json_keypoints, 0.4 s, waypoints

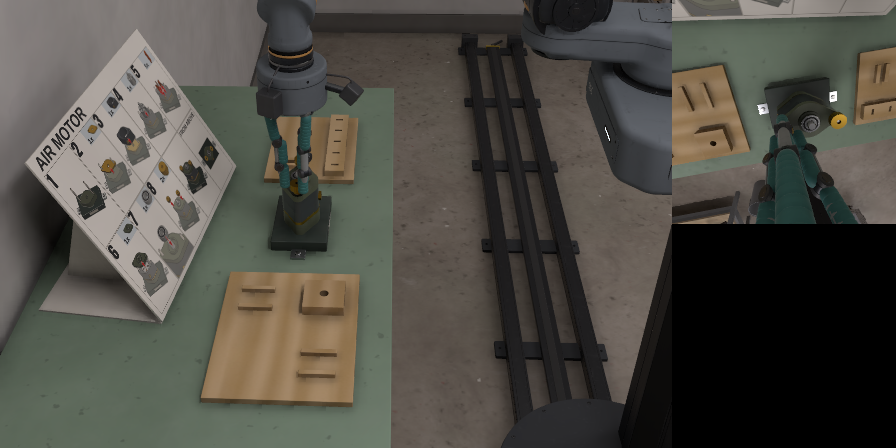R 592 15 112, 0 0 -100, 55 -84 0, 22. Base. Camera 457 1156 874, 5 -80 -60, -100 -5 -2
{"arm": {"points": [591.7, 15.8, 232.5, 580.4, 33.0, 112.4, 603.5, -2.1, 112.5]}, "base": [0.0, 0.0, 0.000]}

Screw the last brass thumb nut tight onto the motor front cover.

{"arm": {"points": [592.0, 15.8, 231.7, 597.3, 33.2, 111.7, 586.4, -2.3, 111.8]}, "base": [0.0, 0.7, 0.000]}
